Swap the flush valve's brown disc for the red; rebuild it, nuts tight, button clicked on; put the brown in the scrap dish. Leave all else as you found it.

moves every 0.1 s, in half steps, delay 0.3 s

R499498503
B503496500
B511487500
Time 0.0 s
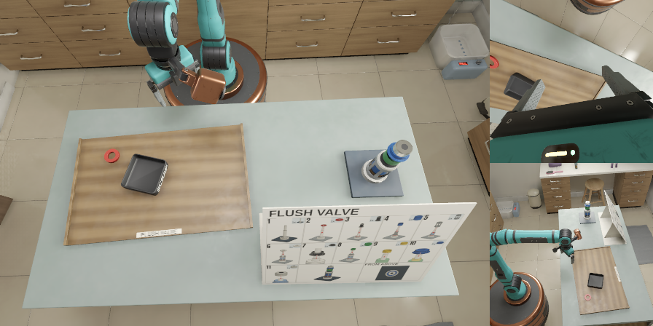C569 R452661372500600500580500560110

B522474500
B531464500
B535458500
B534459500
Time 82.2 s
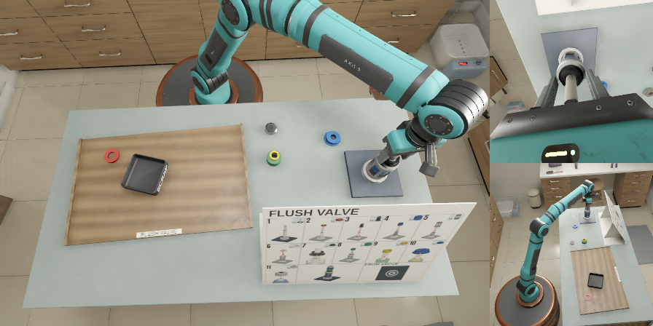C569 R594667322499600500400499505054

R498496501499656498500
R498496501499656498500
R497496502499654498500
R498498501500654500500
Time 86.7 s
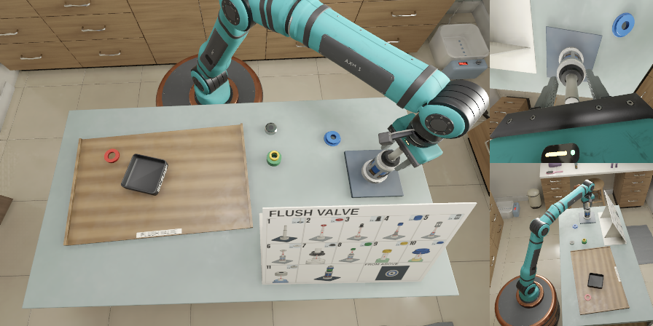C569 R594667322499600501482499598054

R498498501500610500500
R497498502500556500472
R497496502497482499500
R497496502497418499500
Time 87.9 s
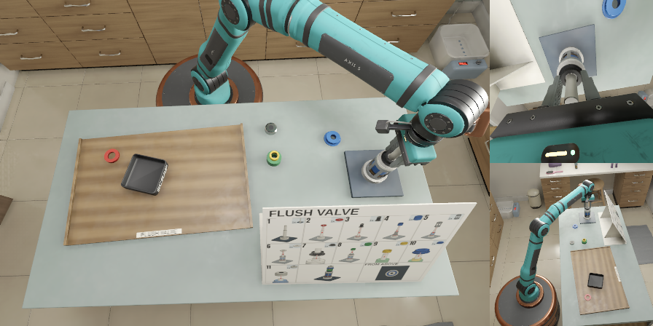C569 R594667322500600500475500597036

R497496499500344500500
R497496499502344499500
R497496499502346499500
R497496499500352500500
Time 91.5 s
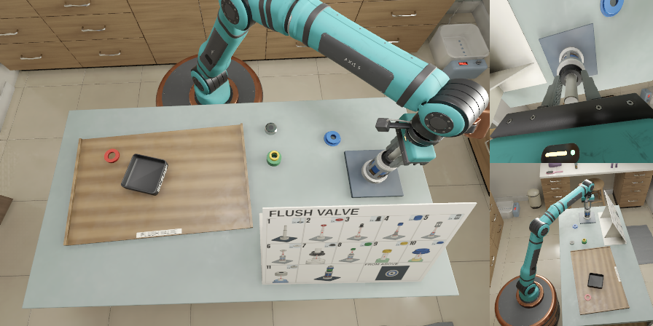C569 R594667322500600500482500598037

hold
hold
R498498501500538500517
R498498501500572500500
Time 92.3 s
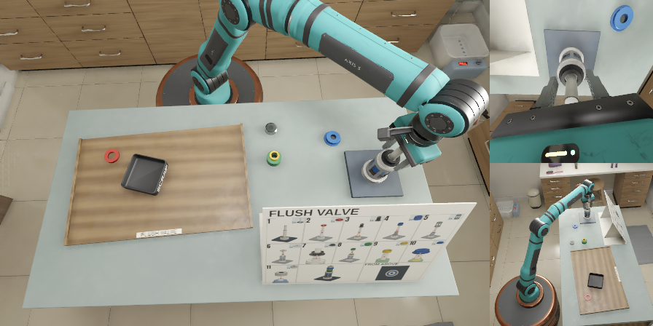C569 R594667322500600500484500599054

R497494499500398500500
R497492499502382499500
R497492499502376499500
R497492499502374499500
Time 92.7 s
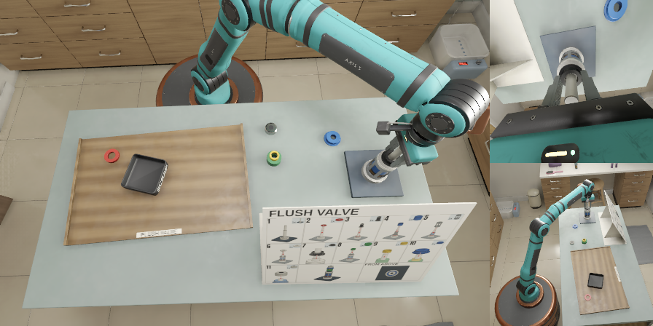C569 R594667322500600500478500597036

R498492501500374500500
R498492501500374500500
R498492501500372500500
R497492499500378500500
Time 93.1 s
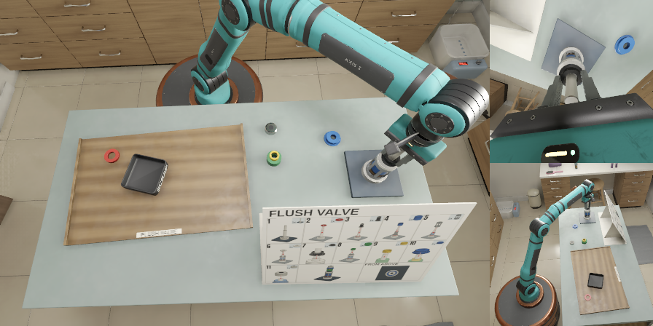C569 R594667322500600500423500564036

R497492499500410500500
hold
hold
hold
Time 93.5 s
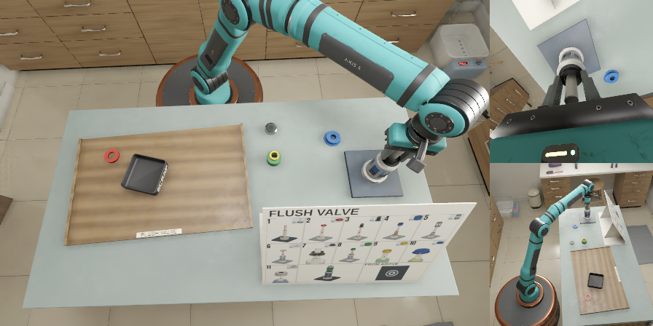C569 R594667322500600500400500502036

R497492499500498500500
hold
hold
R498492501500456500500
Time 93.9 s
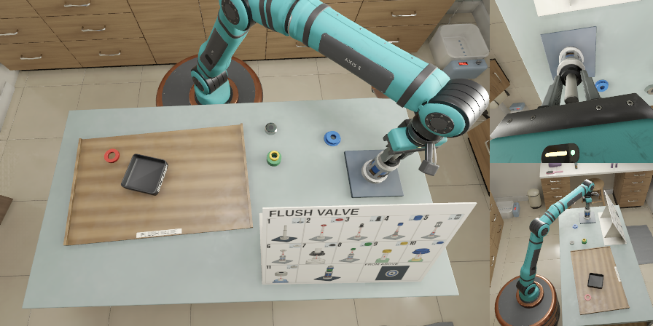C569 R594667322500600500401500487036

R498492501500418500500
R498492501500418500500
R498492501500446500500
hold
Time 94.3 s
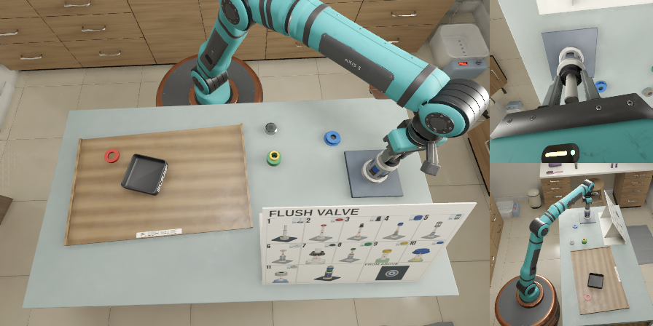C569 R594667322500600500404500471036

hold
hold
hold
R498478501500502500500
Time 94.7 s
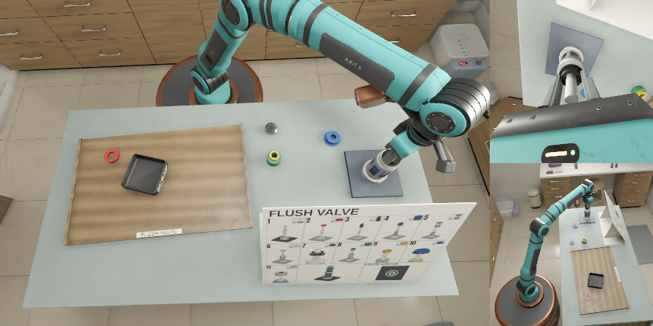C569 R594666322500600500414500450036

R498454501500508500500
R498426501500528500500
R497408502500548500500
R497396502500554500500
R496396509500546500500
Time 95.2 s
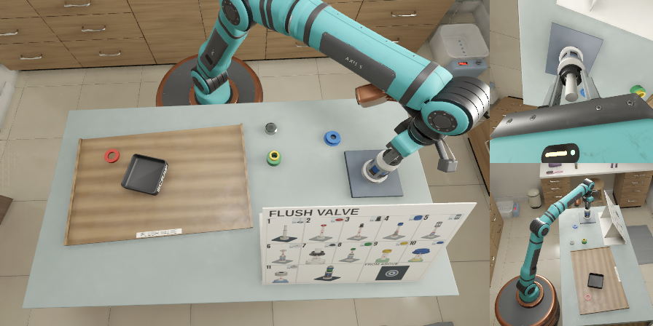C569 R594663322500600500413500451036

R494422536499530498500
R492460568
R488514603
R486560623
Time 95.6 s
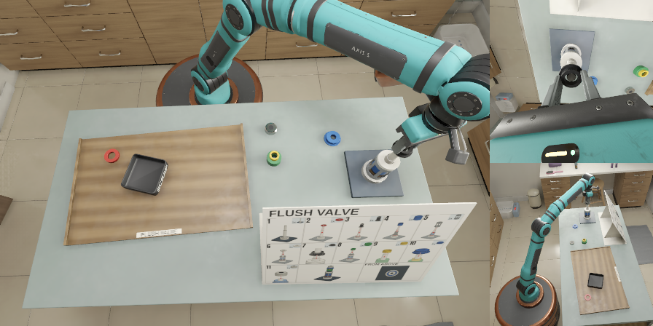C569 R594648323499600500403500475036

R484602629502502499500
R486626623
R485642610
R486652597
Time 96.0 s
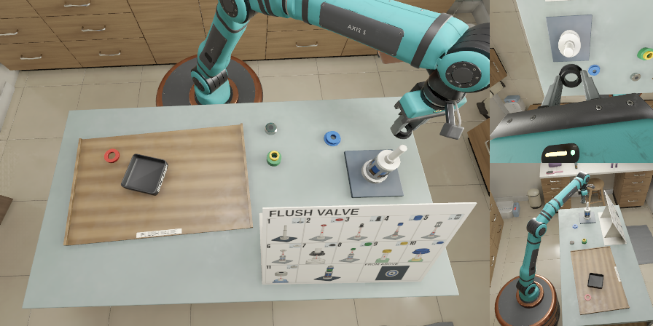C569 R592650337500600500402500480036

R489660579
R491660562
R493642539
R495612522
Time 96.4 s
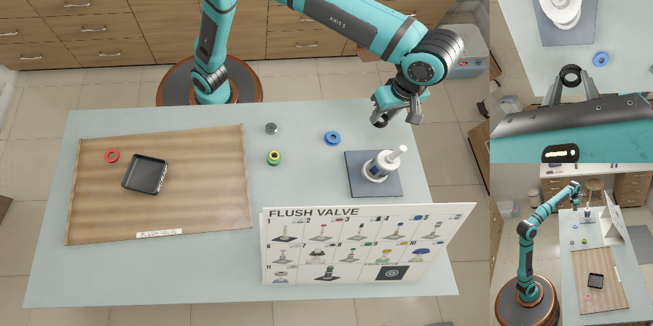C569 R590672354500600500402500480036

R495576510500500500500
R496546505
R497524502
hold
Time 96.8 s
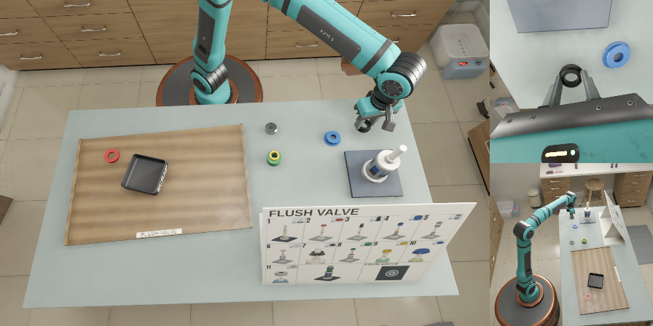C569 R590694360500600500402500480036

hold
hold
R497500499500500500520
hold
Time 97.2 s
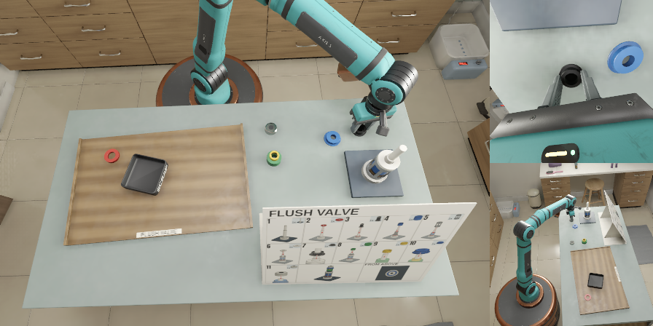C569 R590698360500600500402500480036

hold
hold
R498486501
R498466501
R500434493492502498522
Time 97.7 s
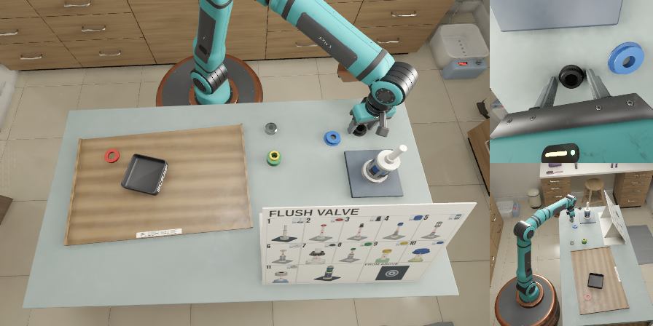C569 R590699360500600500402500480056

R502394476476506496500
R506368448458510493500
R509358418441514491500
R512370392431516490500
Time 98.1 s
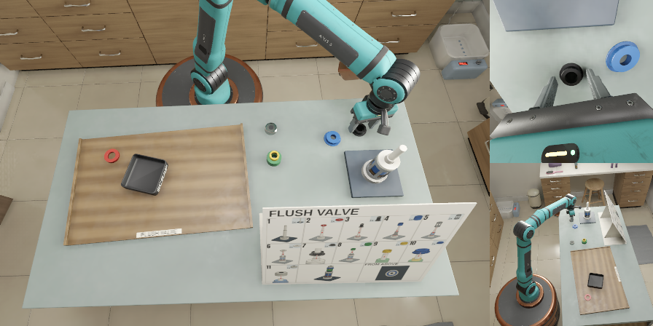C569 R590693360500600499402500481072

R513392375425516492500
R510428382435514493500
R507466403452508494500
R505492434472504496500
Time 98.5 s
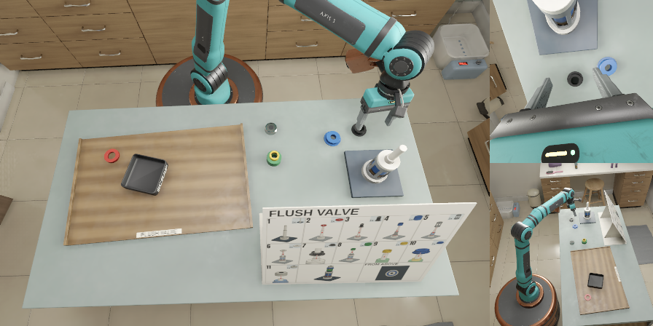C569 R591673348503595470401499488078

hold
R500502484
hold
hold
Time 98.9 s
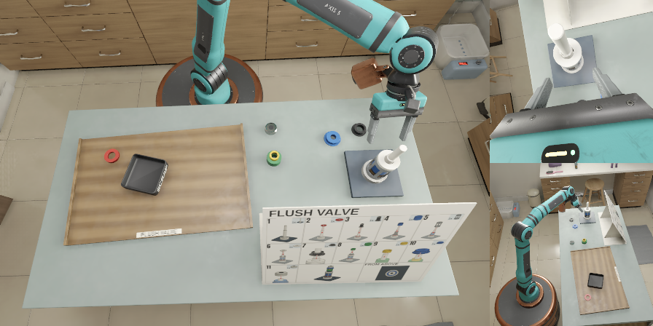C569 R593668333504585448400500493078

hold
hold
hold
R499506487
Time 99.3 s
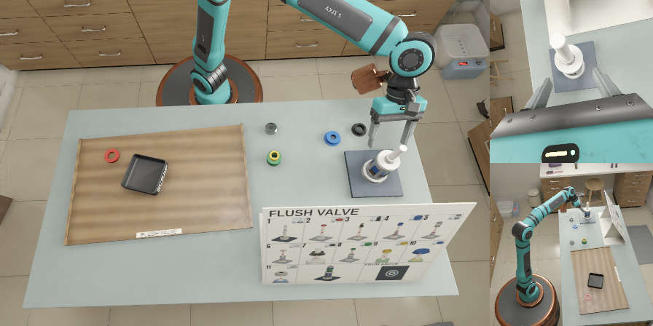C569 R593668332504584446400500493078

R500516472
R502530452
R502538441
R500534446
R499526459
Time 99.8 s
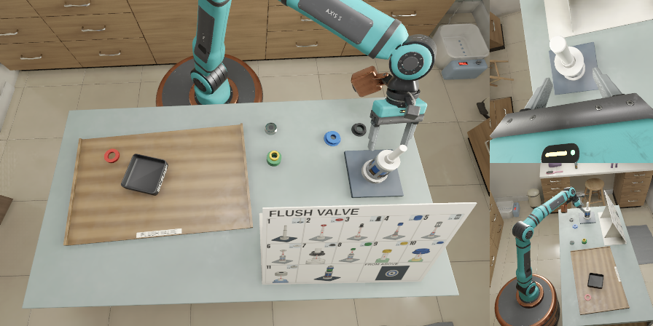C569 R593670328504584446400500493078

R500514477
hold
hold
R497496499498500501468
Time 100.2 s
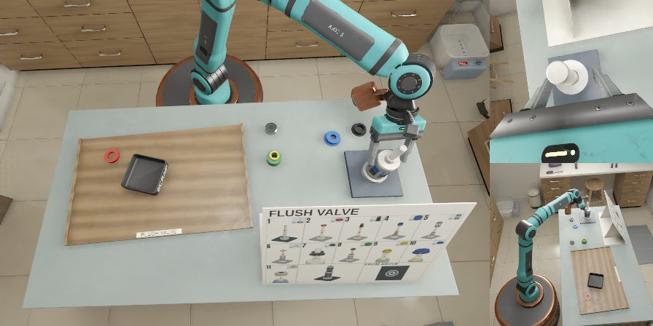C569 R594675321504584446400500493078

hold
hold
hold
hold
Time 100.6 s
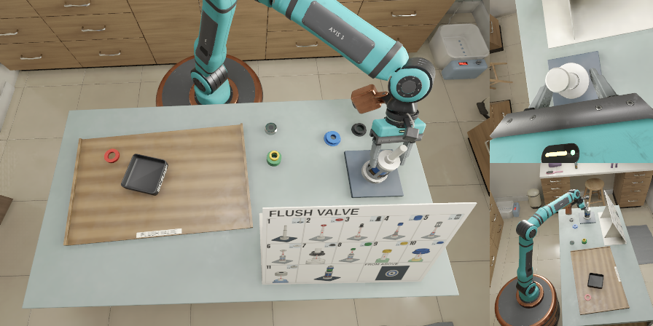C569 R594675320504584446400500493057

hold
R498476501
R498454501
R498426501
R497408502
R497396499
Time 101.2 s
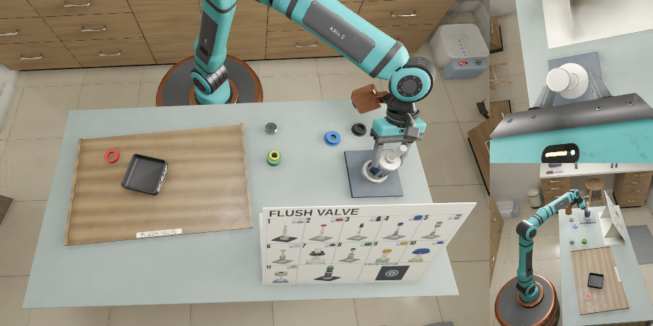C569 R594673320503584446400499493057

R497390499
R497390499
R498388501
R497388502
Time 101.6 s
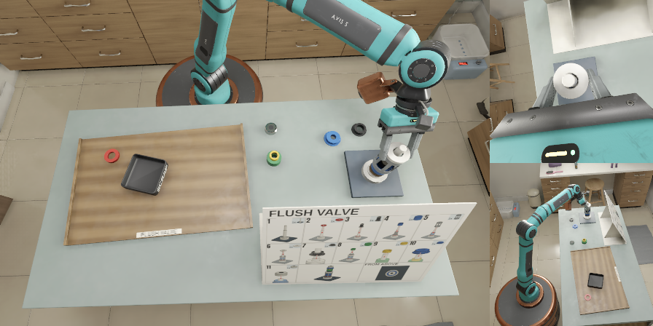C569 R594659320503584446400499493057

R497390502
R496394500
R490402499
R461426493
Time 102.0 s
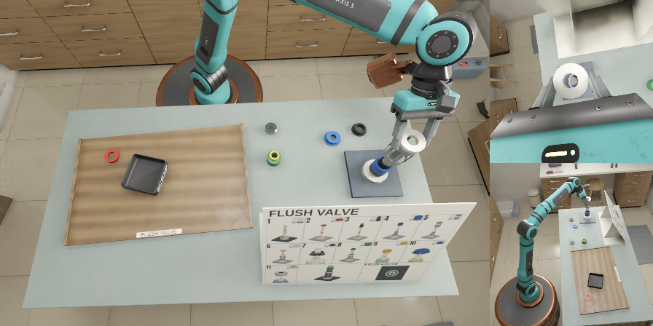C569 R594642321503584446400499493057

R423454488
R382488482
R354516478
R338540476
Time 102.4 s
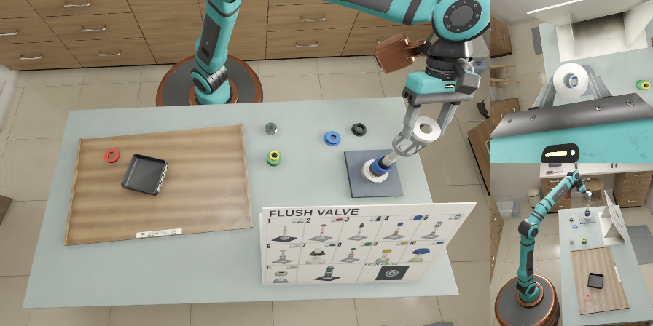C569 R590630320503584446400499493057

R335556474
R336568475
R341578477
R347588478
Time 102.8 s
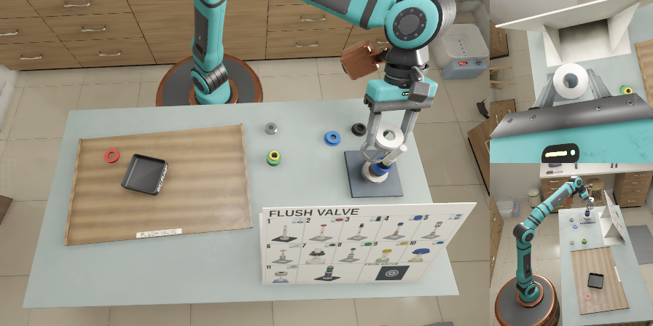C569 R567634316504584446400500492057

R355598480
R365612481500502500500
R379626485
R401638487
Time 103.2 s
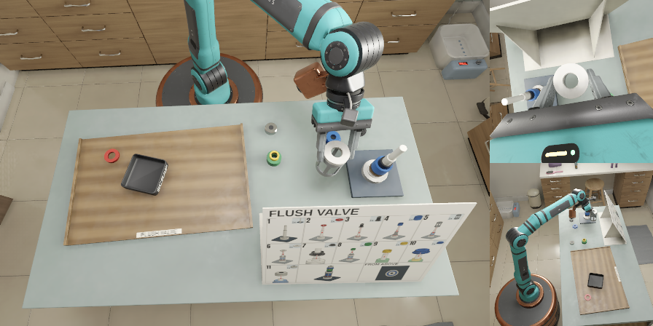C569 R544648312504584446400500492057

R425644492
R453628496
R475604501
R489568502
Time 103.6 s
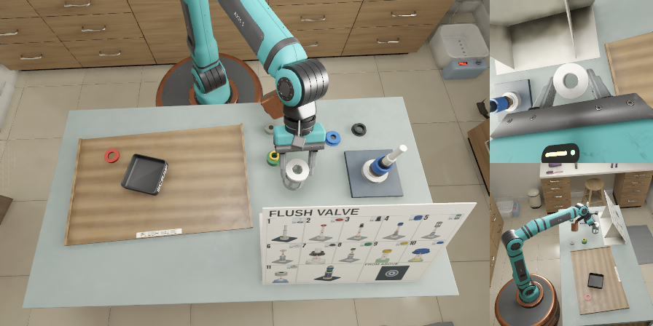C569 R527668309504584445400500493057

R495542503
R499520503
hold
R499502503
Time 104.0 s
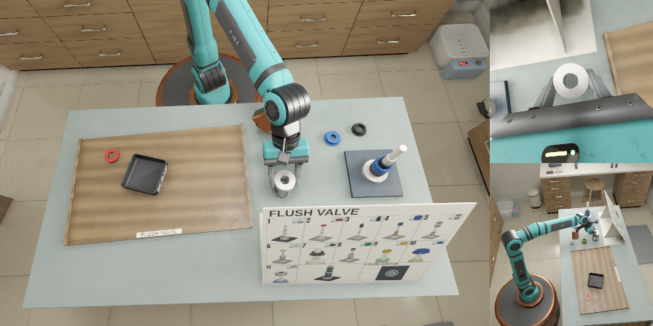C569 R524682309504584445400500493057

hold
hold
R499500503500500500521
hold
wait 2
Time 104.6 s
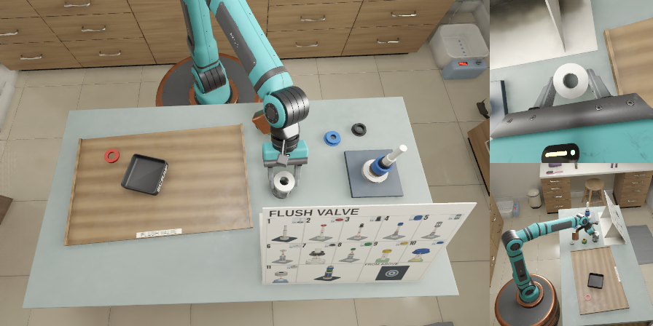C569 R524683309504584446400500493057

R498486501
R498466501
R501440502
R505418504
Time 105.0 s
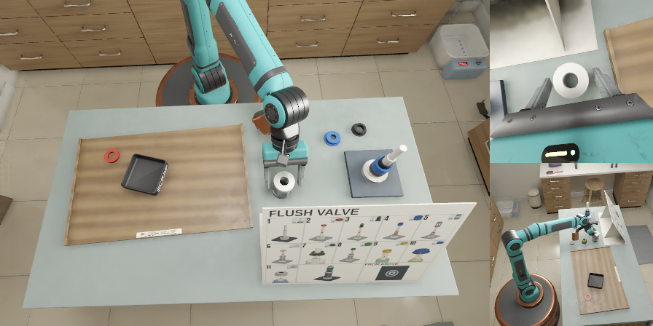C569 R524683309504584446400500493078

R527412514500500500478
R561420531
R599436548
R629452560
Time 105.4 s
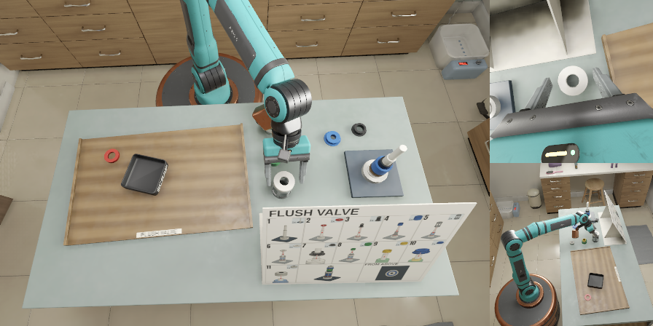C569 R525673309504584446400500493066

R645466567
R655476570
R657484571
R659490570
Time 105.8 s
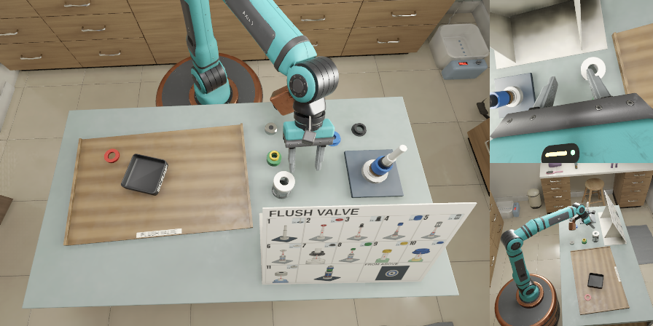C569 R542665317503584446400499494056

R660496567
R660502564
R654508554
R641516541
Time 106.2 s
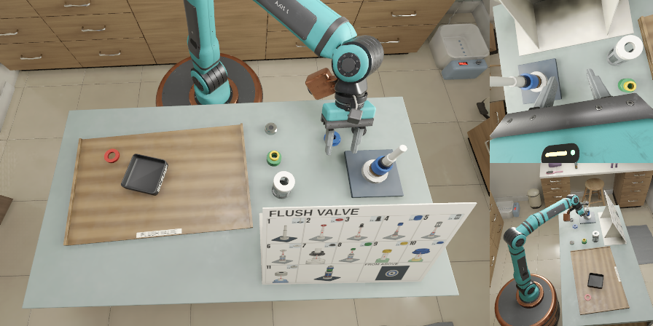C569 R566663327503584446400499494056

R612522519
R571524494
R534520482
R511512484
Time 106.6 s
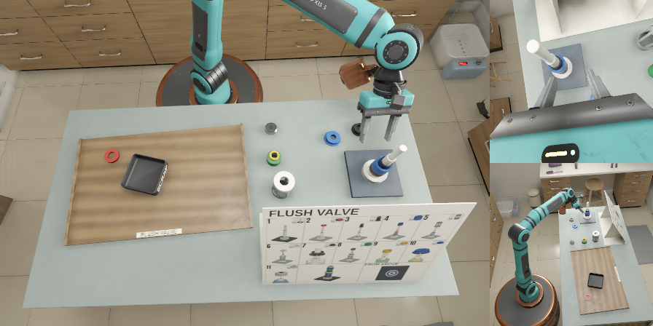C569 R588665334503584446400499494056

hold
hold
hold
hold
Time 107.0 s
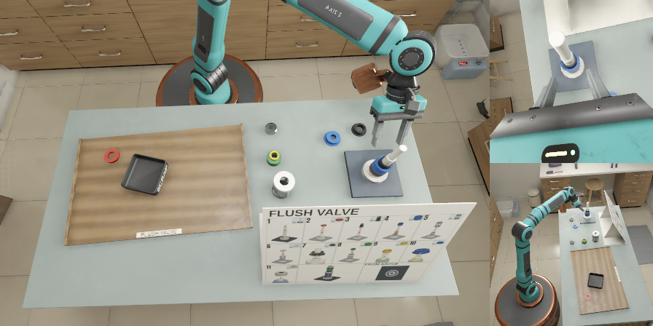C569 R593668332503584446400500493056

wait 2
R499506487
R500518472
R502530452
R503538442
R500534446
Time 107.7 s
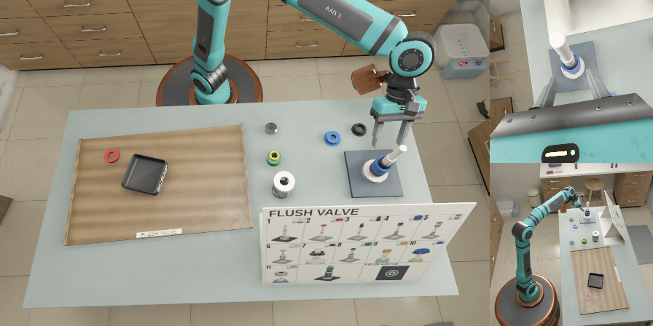C569 R593669331504584446400500493056

R500526461
R498514478
hold
hold
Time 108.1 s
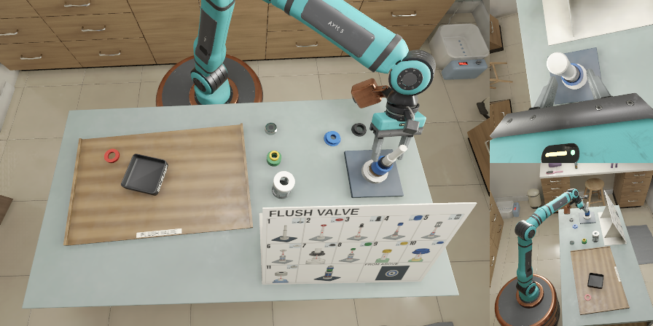C569 R594675322503584446400500493056

R499496498500500500465
hold
hold
hold
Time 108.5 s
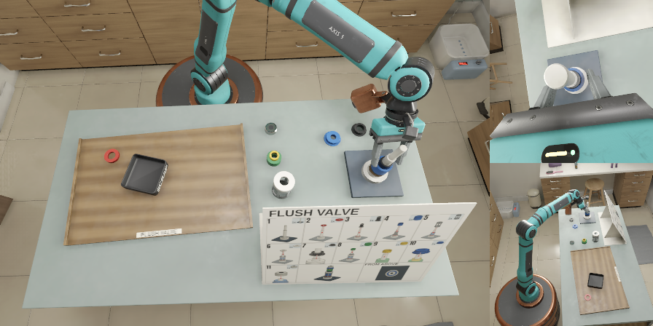C569 R594676321503584446400500493056

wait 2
R497476502
R497452502
R497422502
R498402501
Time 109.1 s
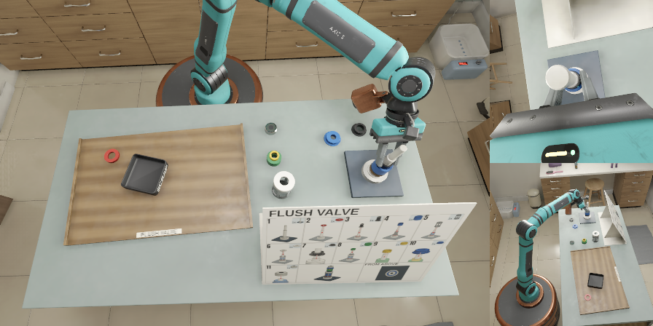C569 R594676321503584446400500493032

R497390499
R497386499
R497386499
R498384501
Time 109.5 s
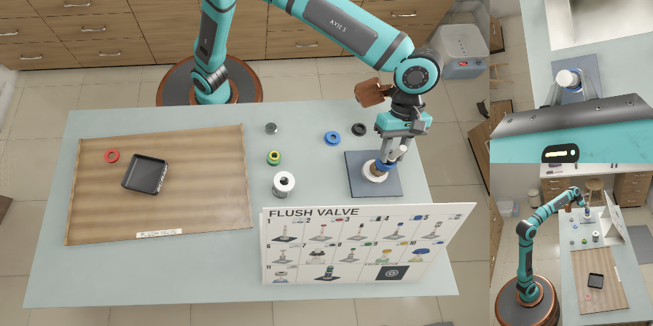C569 R594665321503584446400500493032

R498384501
R501388506
R514414527
R530452554
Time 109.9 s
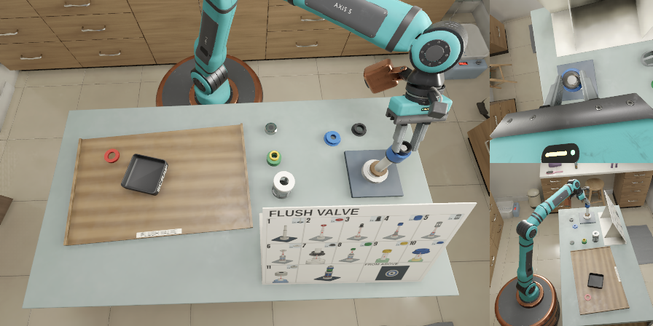C569 R594647321503584446400500493032

R548508583
R560558604
R562602610
R560628607
